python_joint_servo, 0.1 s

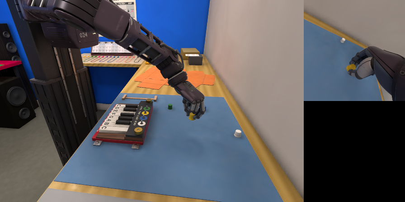R joints 90 23 -123 85 47 -55 100, 594 -93 83, 1 0 -100, 98 -21 1, 12, tips 12 27 104, 20 51 106, 5 52 105, -8 34 51, -18 34 46. Torso joints 711. Base. Camera 657 -571 374, -36 81 -46, 92 39 -2
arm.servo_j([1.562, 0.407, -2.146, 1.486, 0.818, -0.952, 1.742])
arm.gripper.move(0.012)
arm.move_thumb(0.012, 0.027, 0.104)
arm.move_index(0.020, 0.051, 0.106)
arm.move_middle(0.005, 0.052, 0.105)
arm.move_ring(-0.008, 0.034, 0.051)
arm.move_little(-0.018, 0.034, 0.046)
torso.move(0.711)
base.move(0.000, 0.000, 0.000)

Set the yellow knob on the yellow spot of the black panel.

arm.servo_j([1.614, 0.500, -2.173, 1.797, 0.702, -1.059, 1.865])
arm.gripper.move(0.000)
arm.move_thumb(0.015, 0.038, 0.101)
arm.move_index(0.019, 0.043, 0.103)
arm.move_middle(0.005, 0.047, 0.103)
arm.move_ring(-0.008, 0.034, 0.049)
arm.move_little(-0.018, 0.034, 0.044)
torso.move(0.709)
